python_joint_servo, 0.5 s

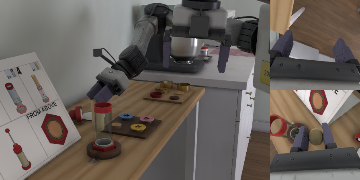R joints 104 45 -117 113 -146 40 79, 608 -160 1013, 75 32 -58, 39 -92 0, 34. L joints 113 49 -87 109 112 -98 131, 461 215 1187, 4 -9 -100, -93 37 -7, 94. Torso joints 308. Base. Camera 723 804 1312, -23 -93 -28, -97 24 -1
right.servo_j([1.815, 0.786, -2.050, 1.967, -2.545, 0.691, 1.371])
right.gripper.move(0.034)
left.servo_j([1.968, 0.860, -1.521, 1.909, 1.949, -1.710, 2.288])
left.gripper.move(0.094)
torso.move(0.308)
base.move(0.000, 0.000, 0.000)

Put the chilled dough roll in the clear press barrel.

right.servo_j([2.042, 0.752, -2.024, 2.079, -2.290, 0.806, 1.333])
right.gripper.move(0.031)
left.servo_j([1.969, 0.859, -1.521, 1.907, 1.949, -1.711, 2.287])
torso.move(0.307)
